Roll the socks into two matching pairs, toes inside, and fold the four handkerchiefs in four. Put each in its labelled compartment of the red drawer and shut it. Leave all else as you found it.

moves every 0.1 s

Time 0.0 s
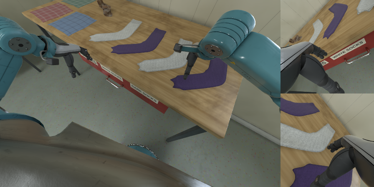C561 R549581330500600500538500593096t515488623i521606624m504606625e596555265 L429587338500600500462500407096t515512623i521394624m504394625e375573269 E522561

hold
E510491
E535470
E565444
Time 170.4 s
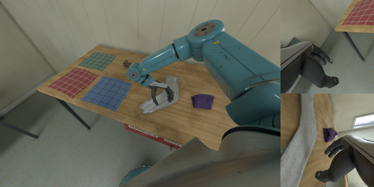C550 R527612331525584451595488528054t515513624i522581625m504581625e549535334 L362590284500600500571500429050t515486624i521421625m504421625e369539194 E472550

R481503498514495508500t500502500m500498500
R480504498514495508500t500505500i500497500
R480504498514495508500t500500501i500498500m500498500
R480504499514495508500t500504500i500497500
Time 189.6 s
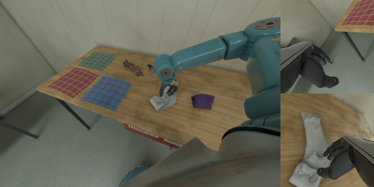C550 R533610343482598492589520541036t515521624i521573626m504573625e584531326 L362590284500600500571500429050t515486624i521421625m504421625e369539194 E472550

R497500499501500498500
R494500498502500496500
R491500498503500495500
R491500498503500495500
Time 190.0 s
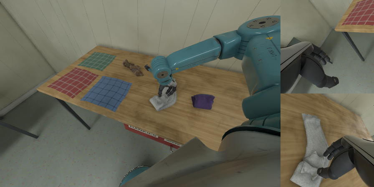C550 R531610342487599494590514541036t515521624i521573626m504573625e580531328 L362590284500600500571500429050t515486624i521421625m504421625e369539194 E472550

R491500498503500494500
R491500498502500494500
R491501498503500494500
R491501498503500493500
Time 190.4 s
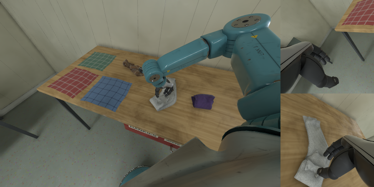C550 R527610342495600498591505542036t515521624i521573626m504573625e571531331 L362590284500600500571500429050t515486624i521421625m504421625e369539194 E472550

R491501498503500492500
R492501498503500493500
R493501498503500493500
R494501498504500492500
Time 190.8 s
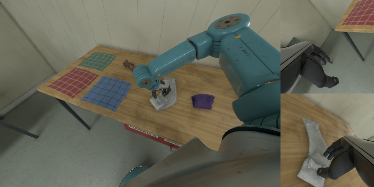C550 R524611341506600503591493542036t515521624i521573626m504573625e561532334 L362590284500600500571500429050t515486624i521421625m504421625e369539194 E472550

R494502498504500492500e475500502
R495502499504500492500
R497504499504500492500
R498508499503500492500
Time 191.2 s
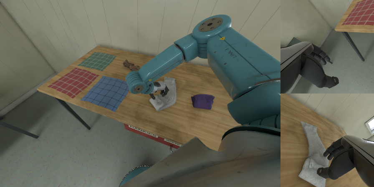C550 R523612341519598509589480541036t515521624i521573626m504573625e551533334 L362591284500600500571500429050t515486624i521421625m504421625e369540194 E472550

R497512499504500492500
R497514499504500492500t500499500
R499513499504500492500
R501509500503500493500e482504498
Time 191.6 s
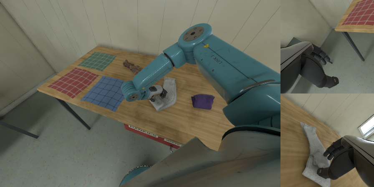C550 R522617341530594514586467539037t515521624i521573626m504573625e542538334 L362591284500600500571500429050t515486624i521421625m504421625e369540194 E472550

R511504505e494493499
R521499510501500499500e510489501
R527499512
R527501512
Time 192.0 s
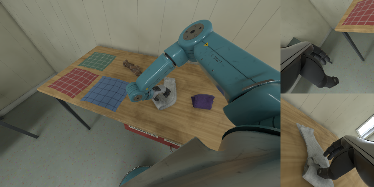C550 R530618344533593515585463538037t515520624i521573626m504573625e544536334 L362590284500600500571500429050t515486624i521421625m504421625e369540194 E472550

R522501511
R517501508499500501500t500499500i500502500m500502500e522500501
R510499505498500504500e521500500
R504497502497500506500t500498500
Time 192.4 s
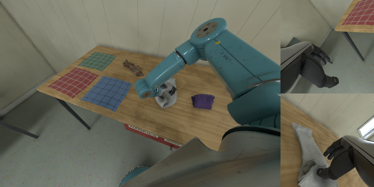C550 R537618347531594514586466539039t515520624i521574626m504574625e553535334 L362590284500600500571500429050t515486624i521421625m504421625e369539194 E472550

R501495501497500507500m500501500
R500493500497500507500t500498500i500502500m500502500
R500491500497500507500
R499490500497500506500t500498500
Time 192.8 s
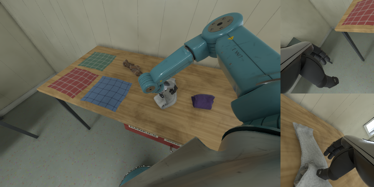C550 R537615348521597510589477540043t515518624i521576626m504576625e561531334 L362590284500600500571500429050t515486624i521421625m504421625e369539194 E472550

R499490499497500506500
R499489499498500506500i500501500m500501500
R499489499498500505500
R499490500498500504500
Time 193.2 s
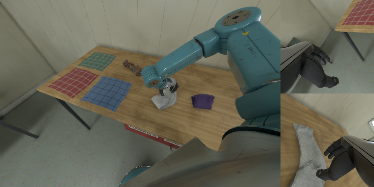C550 R536611347513599506590486541045t515517624i521577626m504577625e567528332 L362590284500600500571500429050t515486624i521421625m504421625e369539194 E472550

R499494500
R500498500499500501500
hold
R500500500
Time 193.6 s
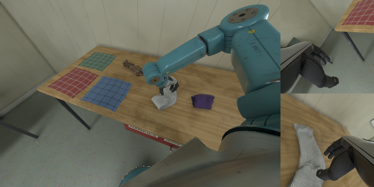C550 R536609347510599505590489541045t515517624i521577626m504577625e568527331 L362590284500600500571500429050t515486624i521421625m504421625e369539194 E472550

R499500500t500498500i500502500m500502500
R497500498500499501500t500497500
R495500496499498502500t501498500
R493500495498497503500t501496500i500504500m501504500
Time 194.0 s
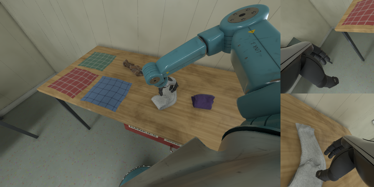C550 R534609346508600504590491543050t515514624i521579626m504579625e568527332 L362590284500600500571500429050t515486624i521421625m504421625e369540194 E472550

R492501495498497503500t500498500i500502500m501502500
R491501495498497504500t500494500i500506500m500506500
R492502495498497504500t500498500i500502500m500502500
R493502495498497504500t500493500i500507500m500507500
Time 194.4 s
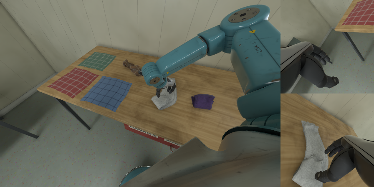C550 R531610344503600501588497548059t515510625i521584626m504584625e569527332 L362590284500600500571500429050t515486624i521421625m504421625e369539194 E472550

R493502495498496504500t500497500i500502500m500502500
R494503496497496504500t500493500i500507500m500507500
R495504497497497504500t500497500i500503500m500503500
R495508497500498501500t500492500i500508500m500508500
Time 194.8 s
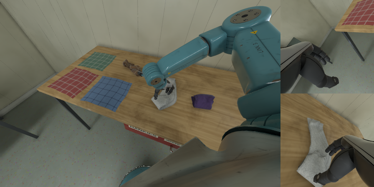C550 R528611342497600498585503552071t515504625i522590626m504590626e570527331 L362590284500600500571500429050t515486624i521421625m504421625e369539194 E472550

R495512497502499498500t500496500i500503500m500503500
R495515498502500497500t500492500i500507500m500507500
R497517498502500496500t500496500i500504500m500504500
R499517498502500497500t500496500i499504500m500505500
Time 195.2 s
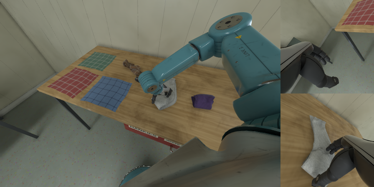C550 R526618341503600501585497552086t515496625i522597626m504597626e564531333 L362590284500600500571500429050t515486624i521421625m504421625e369539194 E472550

R499515499m500502500
R499513500501500499500
R500510500e492503501
R500506500
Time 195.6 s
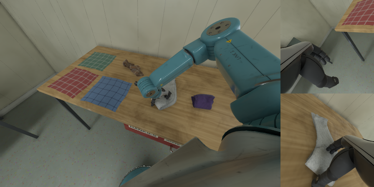C550 R526623341504600502585496552088t515495625i521598626m504598626e560534334 L362590284500600500571500429050t515486624i521421625m504421625e369540194 E472550

hold
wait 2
R499500500t500503500i500497500m500497500
R499500499t500504500m500496500
R498500499t500504500m500496500
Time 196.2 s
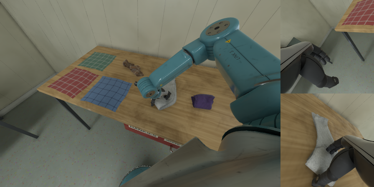C550 R526623341504600502585496552084t515498625i521596626m504596626e559534334 L362591284500600500571500429050t515486624i521421625m504421625e369540194 E472550

R498500499t500503500i500498500m500496500
Rt500503500i500498500m500495500
R499500499500500499500t500503500i500496500
R498500499t500503500i501493500m500495500
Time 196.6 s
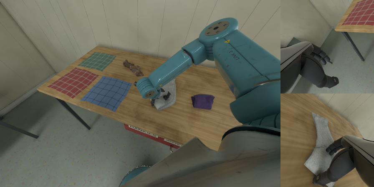C550 R525623340504600502585495552076t515502625i521593626m504592626e558534334 L362590284500600500571500429050t515486624i521421625m504421625e369540194 E472550

R498500499t500503500i501496500m500495500
R499500499t500503500i500494500m500495500
R499500499t500505500m500495500
R498500499t500503500i500499500m500495500
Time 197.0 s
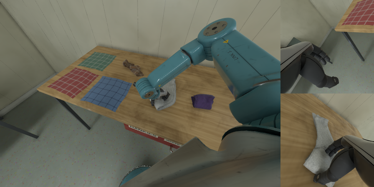C550 R525623340505600502585495552066t515505625i521586626m504586626e557535334 L362590284500600500571500429050t515486624i521421625m504421625e369540194 E472550

R498500499501500500500t500505500i500497500m500495500
R498500499i500493499m500495499
R499500499t500505499i500492499m500495499
R499500499t500508500i500497500m500495500
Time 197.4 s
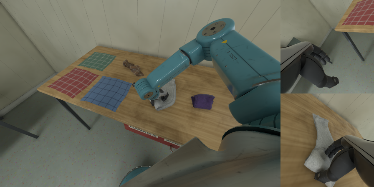C550 R524623340505600503585494552055t515510625i521580625m504580625e557535334 L362591284500600500571500429050t515486624i521421625m504421625e369540194 E472550

R498500499t500505500i500495500m500495500
R498500499500500499500t500504500i500495500m500496500
R499500499t500504500i500494500m500495500
R499500499t500504500i500495500m500495500
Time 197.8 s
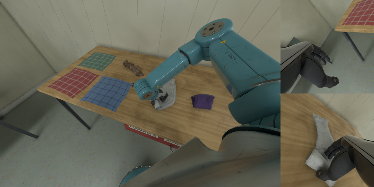C550 R524623339506600503585493552043t515516624i521574626m504575625e556535334 L362591284500600500571500429050t515486624i521421625m504421625e369540194 E472550

R499500499t500504500i500495500m500495500
R498500499t500504500i500495500m500495500
R498500499t500505500i500494500m500495500
Rt500505500m500495500
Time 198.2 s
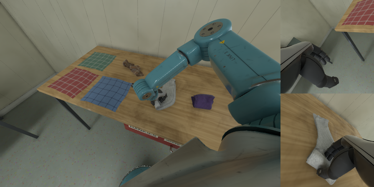C550 R523623339506600503585493552033t515521625i521568626m504569625e555535334 L362591284500600500571500429050t515486624i521421625m504421625e369540194 E472550

R499500499t500505500
Rt500505500
Rt500506499i500495499m500498500
Rt501519495i500486496m500493498
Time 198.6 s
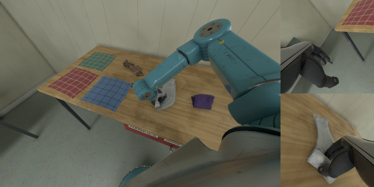C550 R523623339506600503585493552024t515527625i521565625m504566625e554535334 L362591284500600500571500429050t515486624i521421625m504421625e369540194 E472550

Rt502526491i499481494m500490497
Rt501516495i499488497m500493498
Rt501507498i500494498m500497499
Rt501504499i500495499m500498500
Rt501502499i500497499
Rt501502500i500497500m500499501
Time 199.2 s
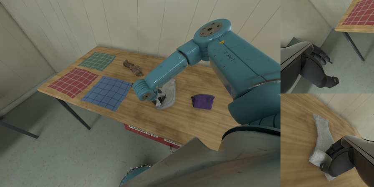C550 R523623339506600503585493552011t515533623i521558625m504560625e554535334 L362591284500600500571500429050t515486624i521421625m504421625e369540194 E472550

Rt500501500i500499500
Rt500497501i500502500m500501500
Rt500503500i500498500m500499500
R500500500t501505499i500496499m500498499
Rt501506499
Rt500504499i500497499
Rt500502500i500498500m500499500
Rt500501500i500499500
R500499500t500501500
R500498500498500503500
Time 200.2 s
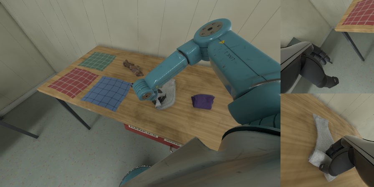C550 R523623339505600503585494552012t515532624i521558626m504560625e555535334 L362591284500600500571500429050t515486624i521421625m504421625e369540194 E472550

R501496501496500507500t500501500
R502495501494499509500
R502494502494499510500e531497496
R502494502493500512500e536504493
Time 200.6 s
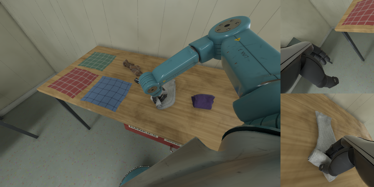C550 R523620339491599495584510553012t515532625i521558626m504559625e564533333 L363590284500600500571500429050t515486624i521421625m504421625e369539194 E472550

R503495502492500512500e538504491
R504495502492500513500
R504496501491500514500
R503496502491499514500
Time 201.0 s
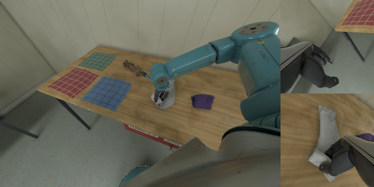C550 R523619339472594482580533550012t515532625i521558625m504559625e580535329 L362591284500600500571500429050t515486624i521421625m504421625e369540194 E472550

R504497503491499514500
R505497504491500515500
R505497503490500515500
R505498503490499515500
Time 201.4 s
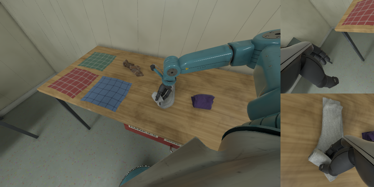C550 R524617340453583470570556544012t515532625i521558625m504559625e592536322 L362591284500600500571500429050t515486624i521421625m504421625e369540194 E472550

R505499504490499515500
R506500504491500515500
R506501504491500515500
R506502503491500514500
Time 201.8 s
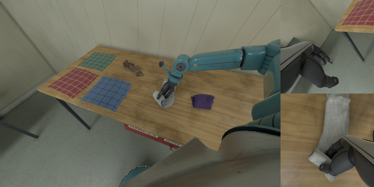C550 R526616341437566459555575536012t515532625i521558625m504559625e600539316 L362591284500600500571500429050t515486624i521421625m504421625e369540194 E472550

R505503503491500513500
R505504503491499513500
R505504504492499513500
R505505503492500512500
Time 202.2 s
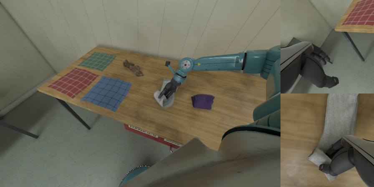C550 R528617342426547451539588526012t515532624i521558625m504559625e603541314 L362591284500600500571500429050t515486624i521421625m504421625e369540194 E472550

R504505503493500511500
R503505503494500510500
R503505503495500509500
R503503501497500505500
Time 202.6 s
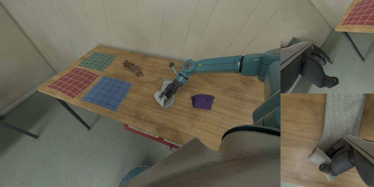C550 R529619343421532448526595518011t515532624i521558625m504558625e602544314 L362591284500600500571500429050t515486624i521421625m504421625e369540194 E472550

R501501500
hold
R500501500
hold
R501500500501500498500t500501500i500501500m500501501
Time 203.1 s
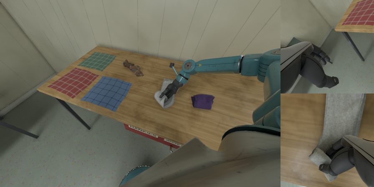C550 R529619343421532448526595518011t515532624i521558625m504558625e602544314 L362591284500600500571500429050t515486624i521421625m504421625e369540194 E472550

R501500500502499495500i500502500m500503501
R501500501504499494500t500499500i500505500m500505501
R501499501505500493500t501500500i500503500m500503500
R502499501505500492500t500497500i500504500m500505500
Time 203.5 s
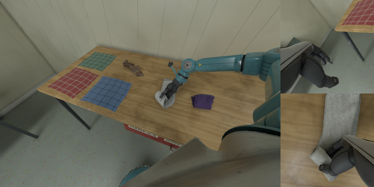C550 R530619344425543450535590524016t515531625i521562625m504562625e603543314 L362591284500600500571500429050t515486624i521421625m504421625e369540194 E472550

R502499501506500492500t500499500i500501500
R502499501506500491500t500497500i500503500m500505500e500492501
R502498502506500491500t500499500i500501500
R501498502507500490500t500497500i500503500m500504500
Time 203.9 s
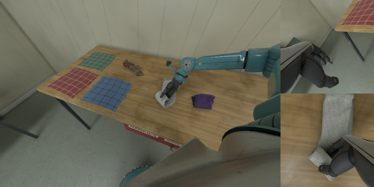C550 R531618344431556454547583532022t515529625i521565625m504567625e603540314 L363590284500600500571500429050t515486624i521421625m504421625e369539193 E472550

R502499501507500490500t500498500m500501500
R502499501507500490500t500497500i500503500m500501500
R502500501507500489500
R502500502507500489500t500497500i500502500m500501500
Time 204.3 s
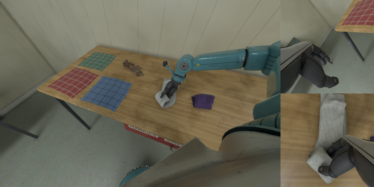C550 R533619345441571461559570540027t515526625i521568625m504568625e602538315 L363590284500600500571500429050t515486624i521421625m504421625e369539193 E472550

R503499502507500489500t500498500
R504499502507500489500t500498500i500502500m500502500
R504499503507500489500
R504500503507500490500t500498500i500502500m500502500
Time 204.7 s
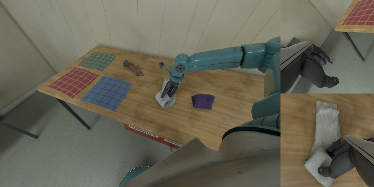C550 R535619346454583469569555546031t515524625i521570625m504570625e599537317 L363590284500600500571500429050t515486624i521421625m504421625e369539194 E472550

R504500503507500490500
R504501503507500489500t500498500i500502500m500502500
R503501502507500489500m500501500
R502500501507500490500t501498500i500502500m500502500
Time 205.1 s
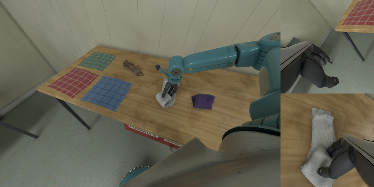C550 R537619348467592479577539551034t515522625i521572625m504572625e596536320 L363590284500600500571500429050t515486624i521421625m504421625e369539193 E472550

R501499501507500490500
R500495500506500491500t500495500i500505500m500505500
R499491499505500491500t500498500i500501500m500501500
R499485499505500492500t500494500i500506500m500506500
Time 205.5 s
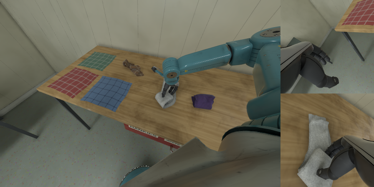C550 R537616348480597487581524554041t515519625i522575626m504575626e591535323 L363590284500600500571500429050t515486624i521421625m504421625e369539194 E472550

R498481499505500492500t500499500i500501500m500501500
R499480499505500493500t500494500i500506500m500506500
R499482499504500494500t500494500i500505500m500505500e490489504
R499488500503500496500e492491503
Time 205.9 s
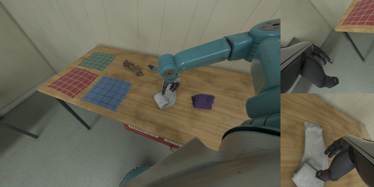C550 R537609348489599494583512555053t515513625i522581626m504581626e587531325 L363590284500600500571500429050t515486624i521421625m504421625e369539194 E472550

Re497498501
hold
hold
hold
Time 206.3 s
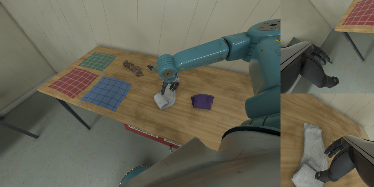C550 R537609348490599494583511555056t515511625i522582626m504582626e586532325 L362591284500600500571500429050t515486624i521421625m504421625e369540194 E472550

R496501496500500499500
R491502492501500497500
R488503490502501497500
R487503490502501497500
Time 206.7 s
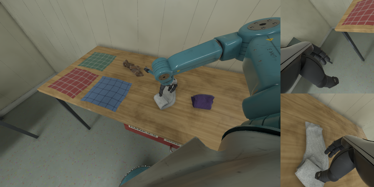C550 R533610345494600496584507554056t515511625i522582626m504582626e582532327 L362591284500600500571500429050t515486624i521421625m504421625e369540194 E472550

R488504490502501496500
R488505490502501496500
R488506491503501496500
R490506492503501496500
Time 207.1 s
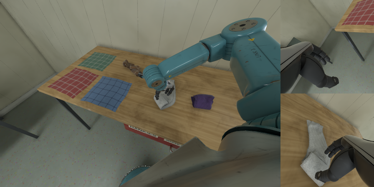C550 R528612341500600500584500554056t515511625i522582626m504582626e573533331 L362591284500600500571500429050t515486624i521421625m504421625e369540194 E472550

R492507493503501496500e478502506
R495508495503501496500t500499500i500501500m500501500
R496508498503501495500
R498508499502500495500i500502500m500501500
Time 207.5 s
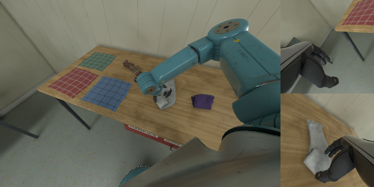C550 R526615340507600504585492552057t515511625i522583626m504583626e564534333 L362591284500600500571500429050t515486624i521421625m504421625e369540194 E472550

R499509499502500496500m500501500
R499510499502500496500i499500500
R499511500502500497500
R499511500502500497500t500501500i500498500m500498500
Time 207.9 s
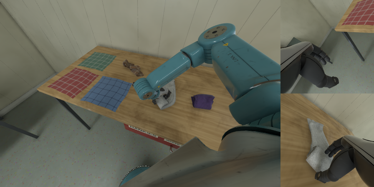C550 R526620340512599507584486552058t515510625i521583626m504584626e559538334 L362591284500600500571500429050t515486624i521421625m504421625e369540194 E472550

R501510500t501505500i500497500
R501509500t500501500i500499500
Rt500506500i500496500m500498500
R500502500t500499500i500501500m500500499
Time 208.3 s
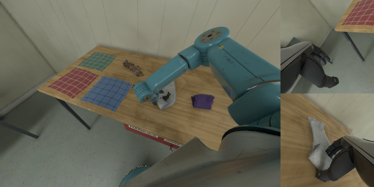C550 R527622340513599508584485552051t515514625i521580626m504581626e557540334 L362591284500600500571500429050t515486624i521421625m504421625e369540194 E472550

Ri500501500
Rm500501500
hold
Rt500501500i500499500m500499501
Rt500503500i500498500m500499500
Rt500501500i500499500m500499500
R499500500500500501500t500503500i500498500m500498500
R499501500t501511498i500493499m500495499
